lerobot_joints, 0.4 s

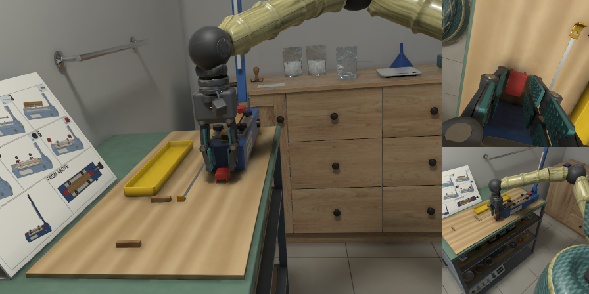R joints 117 21 68 95 115 77 -38, 739 45 57, 0 0 -100, 97 25 0, 35. Torso joints 423. Base. Camera 331 887 353, 42 -87 -28, -91 -41 -10
{"j1.pos": 116.9, "j2.pos": 20.6, "j3.pos": 67.5, "j4.pos": 95.0, "j5.pos": 114.7, "j6.pos": 76.7, "j7.pos": -38.1, "grip.pos": 32, "t1.pos": 423.3, "forward.pos": 0.0, "left.pos": 0.0, "turn_left.pos": 0.0}

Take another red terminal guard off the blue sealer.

{"j1.pos": 120.6, "j2.pos": 24.5, "j3.pos": 69.1, "j4.pos": 93.0, "j5.pos": 117.6, "j6.pos": 82.3, "j7.pos": -43.0, "grip.pos": 32, "t1.pos": 423.2, "forward.pos": 0.0, "left.pos": 0.0, "turn_left.pos": 0.0}
